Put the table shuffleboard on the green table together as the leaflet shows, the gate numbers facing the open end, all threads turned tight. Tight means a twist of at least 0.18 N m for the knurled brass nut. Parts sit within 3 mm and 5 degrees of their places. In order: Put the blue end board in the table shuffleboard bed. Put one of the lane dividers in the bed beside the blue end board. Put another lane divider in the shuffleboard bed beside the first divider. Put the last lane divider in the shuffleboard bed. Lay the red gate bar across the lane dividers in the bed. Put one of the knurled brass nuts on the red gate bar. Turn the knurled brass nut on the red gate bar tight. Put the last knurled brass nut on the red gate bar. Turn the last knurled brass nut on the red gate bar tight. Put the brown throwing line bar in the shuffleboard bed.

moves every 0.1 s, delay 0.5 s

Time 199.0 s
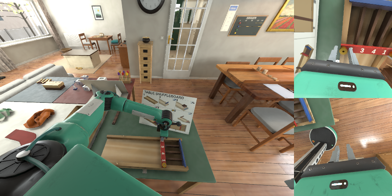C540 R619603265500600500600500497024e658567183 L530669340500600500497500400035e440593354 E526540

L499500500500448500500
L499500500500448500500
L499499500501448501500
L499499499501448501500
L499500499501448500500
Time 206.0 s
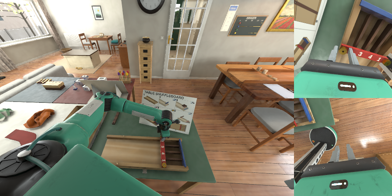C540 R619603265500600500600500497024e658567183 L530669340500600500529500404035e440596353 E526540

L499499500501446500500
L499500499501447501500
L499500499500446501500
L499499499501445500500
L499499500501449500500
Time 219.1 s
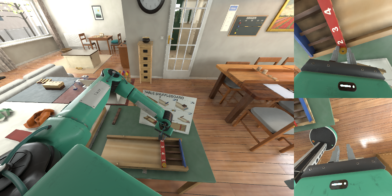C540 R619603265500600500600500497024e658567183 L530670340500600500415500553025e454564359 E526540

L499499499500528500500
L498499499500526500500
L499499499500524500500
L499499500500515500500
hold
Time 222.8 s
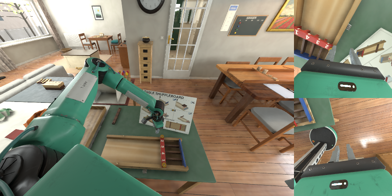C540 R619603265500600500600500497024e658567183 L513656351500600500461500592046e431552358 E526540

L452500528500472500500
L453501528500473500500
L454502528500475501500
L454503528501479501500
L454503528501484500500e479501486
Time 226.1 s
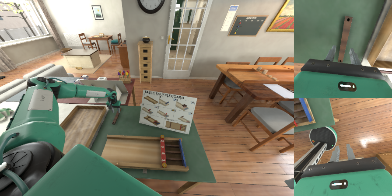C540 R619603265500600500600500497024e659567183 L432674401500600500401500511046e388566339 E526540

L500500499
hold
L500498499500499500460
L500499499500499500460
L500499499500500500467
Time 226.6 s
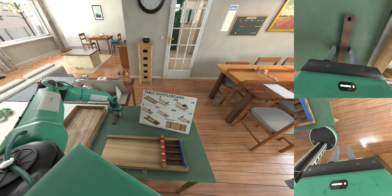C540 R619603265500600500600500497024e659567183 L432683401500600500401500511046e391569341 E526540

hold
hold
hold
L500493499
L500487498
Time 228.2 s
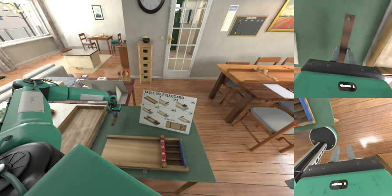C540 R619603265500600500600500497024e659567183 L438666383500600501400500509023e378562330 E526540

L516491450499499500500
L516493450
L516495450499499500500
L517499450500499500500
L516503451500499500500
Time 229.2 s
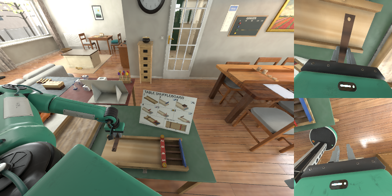C540 R619603265500600500600500497024e659568184 L456658330500600501400500505023e372564324 E526540

L499502500
L499500499
hold
hold
hold
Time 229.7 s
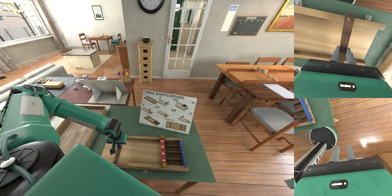C540 R619603265500600500600500497024e659568183 L459665322500600500400500505023e376568329 E526540

hold
hold
L499500500
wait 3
L500502499
L500505499500499500500
L500506499
L499505500
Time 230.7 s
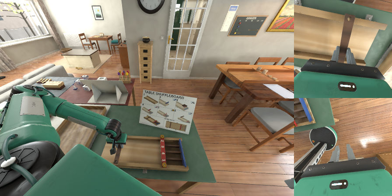C540 R619603265500600500600500497024e659568183 L459666322500600500400500505023e376568329 E526540

hold
L500500499
L500500499
hold
hold
hold
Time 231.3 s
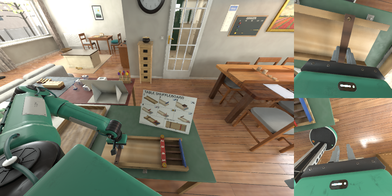C540 R619603265500600500600500497024e659568183 L459668322500600500400500504023e377569330 E526540

L500499498
L500500498
L500501499
L499502500500500499500
L499501499
L499501498
hold
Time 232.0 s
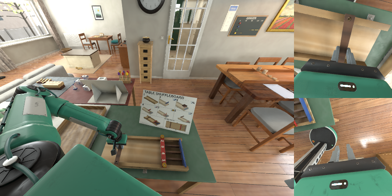C540 R619603265500600500600500497024e659568183 L459669322500600500400500504023e378569330 E526540

L501500499
L501500499
L500501500
hold
L499501500
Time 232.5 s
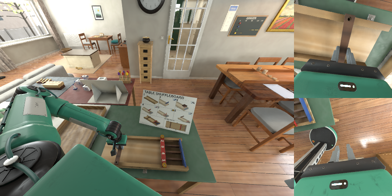C540 R619603265500600500600500497024e659568183 L459670322501600500400501505023e377569330 E526540

L499501499501500500500
hold
L499502499
L500505499
L500506499
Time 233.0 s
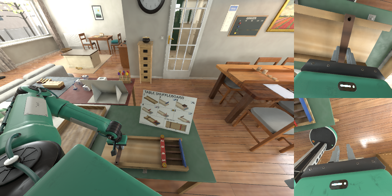C540 R619603265500600500600500497024e659568183 L459670322501600500400501505023e378570330 E526540

L500505499
hold
hold
L499503499500500500515
hold
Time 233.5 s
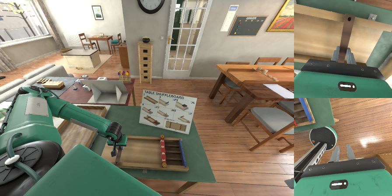C540 R619603265500600500600500497024e659568184 L459672322501600501400501505023e379571331 E526540

hold
hold
hold
hold
L500493499
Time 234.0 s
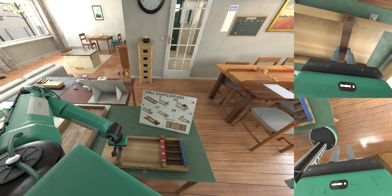C540 R619603265500600500600500497024e659568184 L459673322501600500400501505035e379571331 E526540

L500486500500500500532
L499479501
L499473502
L498464508
L497458515
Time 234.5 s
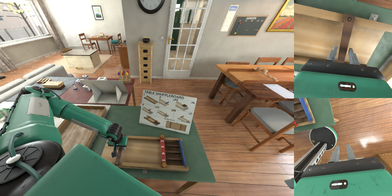C540 R619603265500600500600500497024e659568184 L459673322501600500400501505038e379571331 E526540

L496459519
L496463518
L497473514
L498485508
L499493504
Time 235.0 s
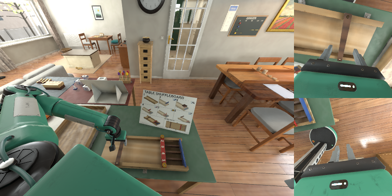C540 R619603265500600500600500497024e659568183 L458656326501600501400501505070e372565324 E526540

L499497501
hold
hold
hold
hold
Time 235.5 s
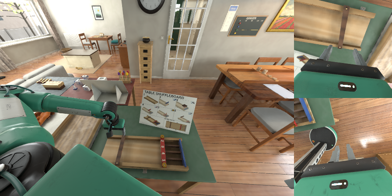C540 R619603265500600500600500497024e659568184 L457644332501600500400501505070e368562319 E526540

hold
hold
hold
hold
hold
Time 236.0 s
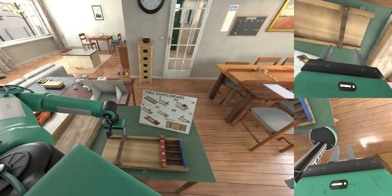C540 R619603265500600500600500497024e659568184 L457643332500600500400500505070e368562319 E526540

hold
hold
hold
hold
hold
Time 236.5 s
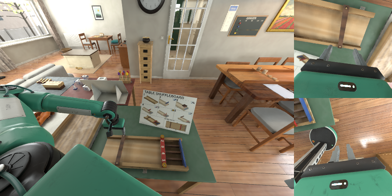C540 R619603265500600500600500497024e659568184 L457643332500600500400500505070e368562319 E526540

done
